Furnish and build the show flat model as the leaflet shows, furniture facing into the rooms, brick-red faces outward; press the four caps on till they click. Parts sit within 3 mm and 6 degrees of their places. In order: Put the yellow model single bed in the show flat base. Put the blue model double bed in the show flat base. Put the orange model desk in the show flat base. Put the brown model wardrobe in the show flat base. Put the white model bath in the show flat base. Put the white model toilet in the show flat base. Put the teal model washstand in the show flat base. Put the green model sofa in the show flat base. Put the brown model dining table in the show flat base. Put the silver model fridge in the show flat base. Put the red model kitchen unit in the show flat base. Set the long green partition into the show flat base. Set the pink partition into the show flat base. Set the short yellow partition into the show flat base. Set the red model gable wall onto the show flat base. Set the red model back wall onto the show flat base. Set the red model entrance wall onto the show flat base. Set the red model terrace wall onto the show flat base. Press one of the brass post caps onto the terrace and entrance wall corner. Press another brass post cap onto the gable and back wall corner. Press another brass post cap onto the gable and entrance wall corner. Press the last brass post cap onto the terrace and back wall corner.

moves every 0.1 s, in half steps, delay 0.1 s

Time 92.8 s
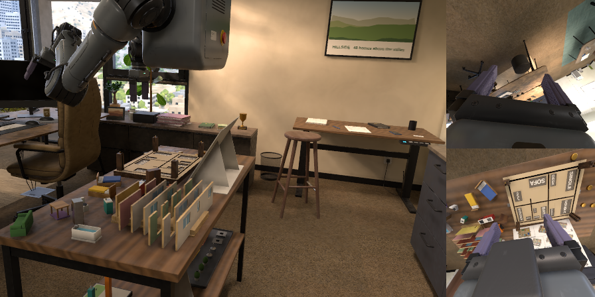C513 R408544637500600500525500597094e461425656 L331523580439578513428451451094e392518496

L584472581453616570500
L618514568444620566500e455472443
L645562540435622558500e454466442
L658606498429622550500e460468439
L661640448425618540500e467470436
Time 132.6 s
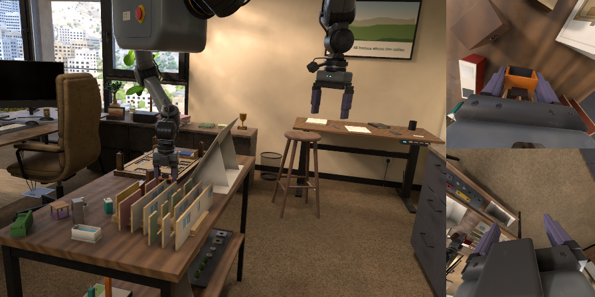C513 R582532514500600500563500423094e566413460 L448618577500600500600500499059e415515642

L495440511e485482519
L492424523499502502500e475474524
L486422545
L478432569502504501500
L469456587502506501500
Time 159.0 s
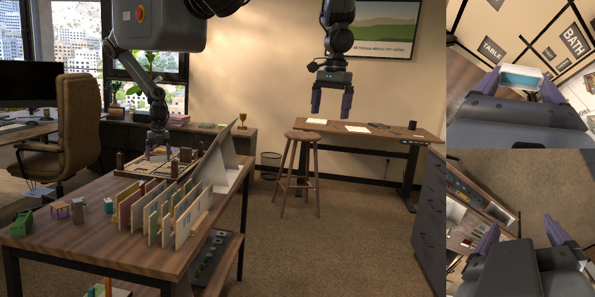C513 R582532514500600500563500423094e566413460 L432611635500600500597500526079e380487652

L566506582502548501500
L561506576500546500500
L549512564500538500500
L537520550500528500500
L522526528500516500500
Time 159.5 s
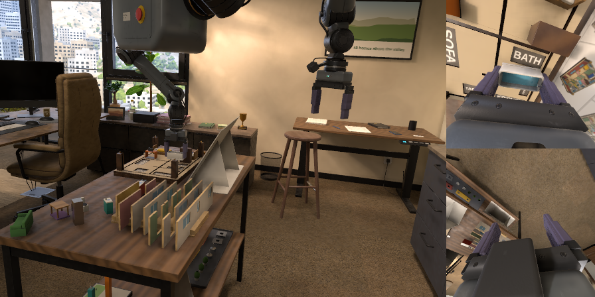C513 R582532514500600500563500423094e566413460 L448613656500600500599500483079e394492656

L509526513501506498500
L501518503
L498508499
L500502500
hold
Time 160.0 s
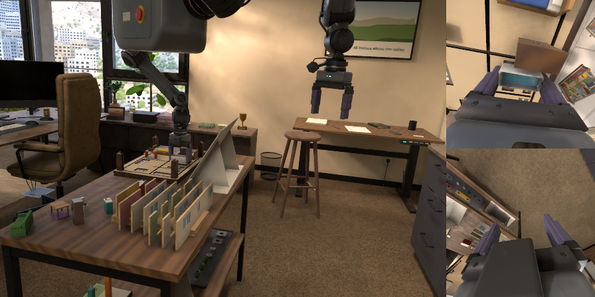C513 R582532514500600500563500423094e566413460 L451618660500600500597500476079e399495656

hold
hold
L500506500
L500512500
L500514500
L500512500
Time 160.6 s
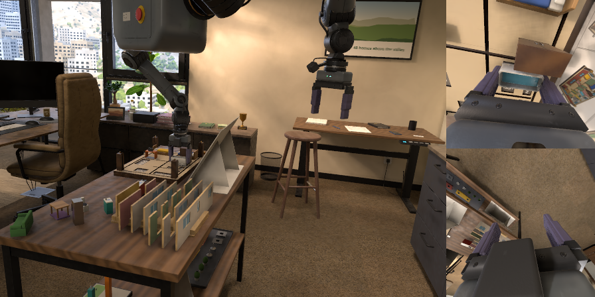C513 R582532514500600500563500423094e566413460 L451620660500600500597500476079e399496655

L500512500
L500510500
L500506500
hold
hold
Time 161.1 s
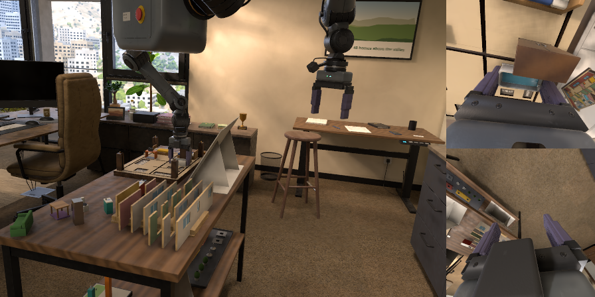C513 R582532514500600500563500423094e566413460 L451623660500600500597500476079e400498654

L500502500500502500514
hold
hold
hold
L500500500
hold
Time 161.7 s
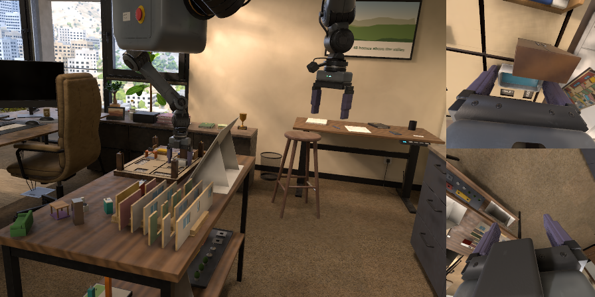C513 R582532514500600500563500423094e566413460 L451623660500600500597500475093e401498654

L499496502
L500484500
L500466500
L499448497500498500500
L495438492500496500460
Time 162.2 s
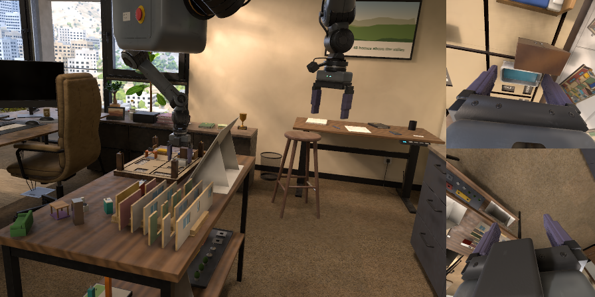C513 R582532514500600500563500423094e566413460 L451618660500600500597500475093e399496655

L485452474500492500460
L473472450499488502460
L460490425499482502500
L453498414500476500500
L447502408500474500463
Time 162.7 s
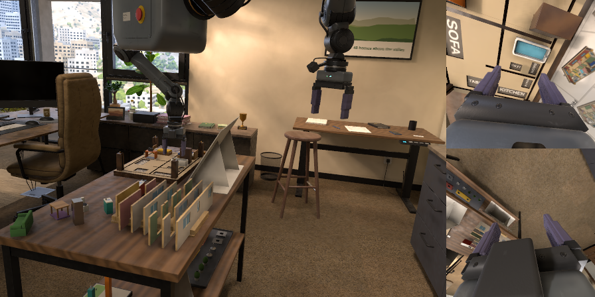C513 R583532514500600500563500423094e566413460 L444608648500600500599500487072e390489656

L448500406500474500500
L448500406498474499500e471492489
L447500408498476499500
L446500406500476500500
L447500405500474500500
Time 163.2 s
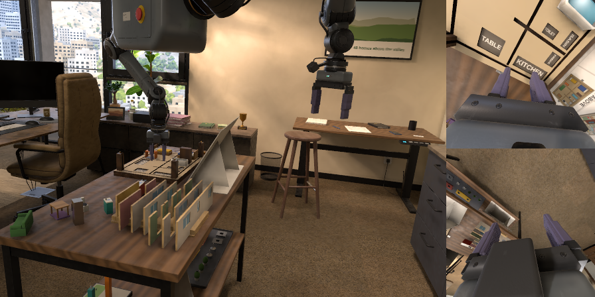C513 R582532514500600500563500423094e566413460 L430608622500600500599500512042e381487653

L448500406500474500500
L450500407500474500500
L448502406500474500500
L447502405500474500500
L447500405500476500500
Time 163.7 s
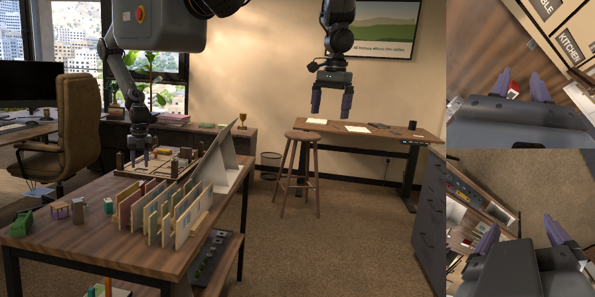C513 R582532514500600500563500423094e566413460 L416609596499600500593501536042e374490646

L448498406501476498500
L448500406501474498500e489540458
L448500406500474500500
L449500409500474500500
L447500408501474498500
